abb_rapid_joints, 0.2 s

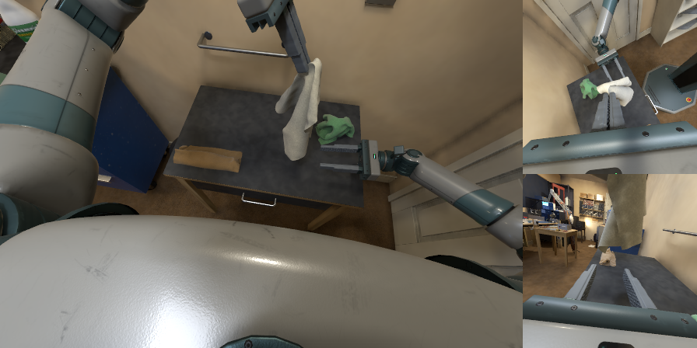R joints 27 57 -60 99 150 -50 -109, 469 -153 894, 1 99 -14, 100 -1 1, 61. L joints 84 26 -58 116 98 -89 -20, 503 -21 1197, -1 -50 -87, -94 30 -16, 2. Torso joints 769. Base. Camera 115 8 1471, 41 6 -91, 15 -99 0
T_ROB_R: MoveAbsJ [27.5,56.7,-59.6,98.6,150.2,-50.2,-108.8], vmax, fine, tool0;
T_ROB_R: g_MoveTo 60.7;
T_ROB_L: MoveAbsJ [83.7,25.9,-58.0,115.5,98.0,-88.9,-20.0], vmax, fine, tool0;
T_ROB_L: g_MoveTo 2.0;
Set_torso [769.0];
Set_base [0.0,0.0,0.0];

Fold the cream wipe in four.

T_ROB_L: MoveAbsJ [83.3,25.9,-57.4,115.4,98.1,-89.7,-31.0], vmax, fine, tool0;
T_ROB_L: g_MoveTo 0.0;
Set_base [-0.2,0.0,0.0];
